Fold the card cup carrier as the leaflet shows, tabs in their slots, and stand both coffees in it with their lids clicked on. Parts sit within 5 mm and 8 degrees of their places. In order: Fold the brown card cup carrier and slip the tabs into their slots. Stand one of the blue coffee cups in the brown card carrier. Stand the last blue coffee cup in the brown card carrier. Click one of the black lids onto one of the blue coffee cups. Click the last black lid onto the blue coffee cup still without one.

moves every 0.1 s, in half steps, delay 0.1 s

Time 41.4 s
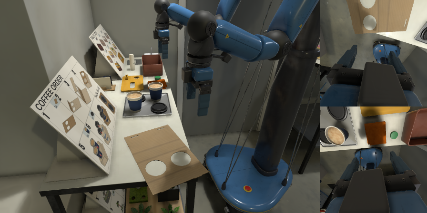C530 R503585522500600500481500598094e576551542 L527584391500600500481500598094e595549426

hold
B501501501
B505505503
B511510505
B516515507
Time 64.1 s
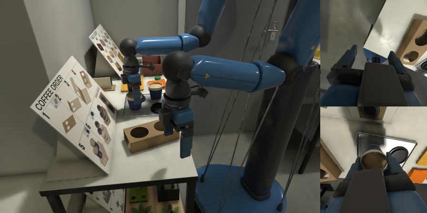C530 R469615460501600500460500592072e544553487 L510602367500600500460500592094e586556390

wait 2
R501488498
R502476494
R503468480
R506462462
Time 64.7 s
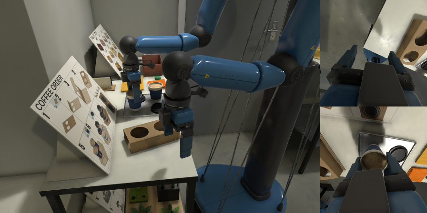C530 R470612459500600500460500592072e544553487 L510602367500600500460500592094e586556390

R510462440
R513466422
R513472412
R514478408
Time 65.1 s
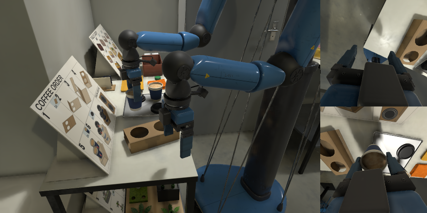C530 R472604444500600501460500592072e542552483 L510602367500600500460500592094e586556390

R516484406
R517488405
R517492405
R516494406
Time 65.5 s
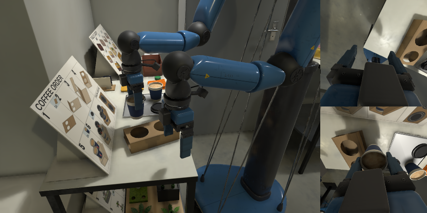C530 R476601423501600501460499592072e539548473 L510602367500600500460500592094e586556390

R514496415
R511498428
R510498450
R506496469
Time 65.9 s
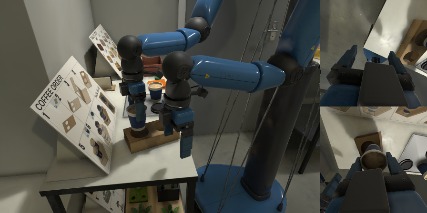C530 R478601405501600501460499592072e536542462 L510602367500600500460500592094e586556390

R502498487
R501498498
hold
hold
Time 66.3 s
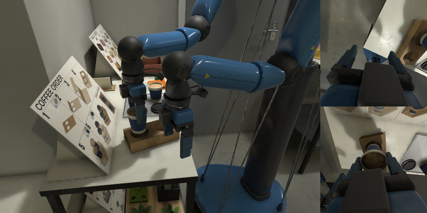C530 R479601403500600500461500592072e535540459 L510602367500600500460500592094e586556390

hold
hold
R501510498
R503524500499500502500
R502538501
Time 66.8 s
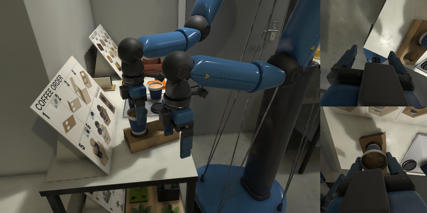C530 R479603402500600500460500592072e535540459 L510602367500600500460500592094e586556390

R502548501
R502546501
R501536498
R500524500
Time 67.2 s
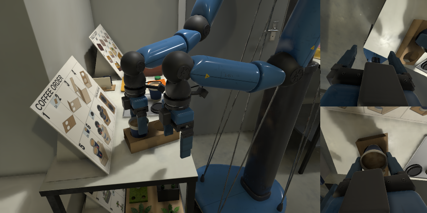C530 R479613403500600500460500592072e535540459 L510602367500600500460500592094e586556390

R500514500500500500518
hold
hold
hold
